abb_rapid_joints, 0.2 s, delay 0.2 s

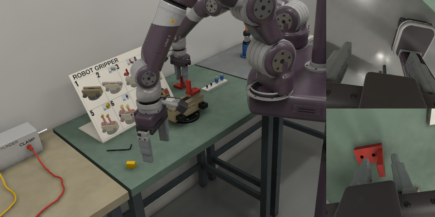R joints 15 65 24 43 0 48 97, 574 -327 60, 0 0 -100, -93 38 0, 36. L joints 43 21 21 107 0 31 -43, 323 433 207, 0 0 -100, 0 -100 0, 94. Torso joints 837. Base. Camera -99 1131 764, 42 -77 -47, -90 -42 -12
T_ROB_R: MoveAbsJ [15.0,64.9,23.6,42.8,-0.2,48.3,97.2], vmax, fine, tool0;
T_ROB_R: g_MoveTo 35.8;
T_ROB_L: MoveAbsJ [43.1,20.6,20.9,107.3,0.1,31.2,-43.2], vmax, fine, tool0;
T_ROB_L: g_MoveTo 94.0;
Set_torso [837.2];
Set_base [0.0,0.0,0.0];

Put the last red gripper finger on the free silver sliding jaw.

T_ROB_R: MoveAbsJ [15.0,66.3,23.6,42.1,-0.3,47.6,97.3], vmax, fine, tool0;
Set_base [0.0,-0.1,0.0];
